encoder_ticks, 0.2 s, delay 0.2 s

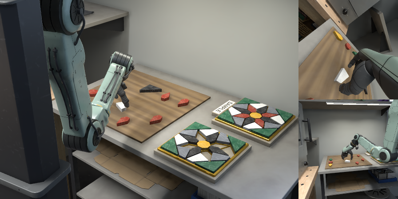R joints -10 6 109 18 -77 -57, 591 149 52, 30 -16 -94, 48 88 0, 44, tips 20 13 149, 20 99 150, 8 52 89, -13 49 80. Torso joints 735. Base. Camera -633 -633 821, 78 41 -47, 47 -88 1
1934,2112,3283,2252,1177,1405,44,20,13,149,20,99,150,8,52,89,-13,49,80,735,0,0,2048

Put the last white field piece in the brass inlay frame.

1937,2103,3255,2261,1209,1393,37,20,18,149,20,95,150,8,52,89,-13,49,79,735,0,0,2048
